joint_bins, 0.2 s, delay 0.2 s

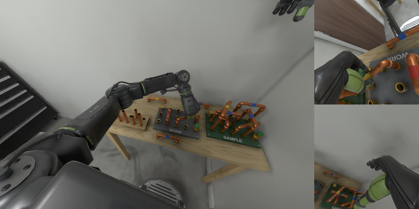R joints 129 26 -82 61 -94 99 -144, 551 -182 522, 0 0 -100, 100 -4 0, 96, tips 15 -12 123, 21 106 124, 4 106 125, -13 107 122, -28 104 102. L joints 74 13 -75 66 109 -85 -105, 480 -31 83, 15 -23 -96, 86 50 2, 4, tips 16 -32 124, 17 -58 126, 7 -45 63, -10 -43 56, -22 -42 51. Torso joints 458. Base. Camera 100 25 560, 64 22 -74, 32 -95 0

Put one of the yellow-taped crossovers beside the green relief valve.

128 128 128 128 128 128 128 255 128 128 128 128 128 128 128 128 128 128 128 128 128 128 128 128 128 128 128 128 128 128 10 128 137 130 127 119 131 128 128 128 128 128 128 128 128 128 128 128 128 128
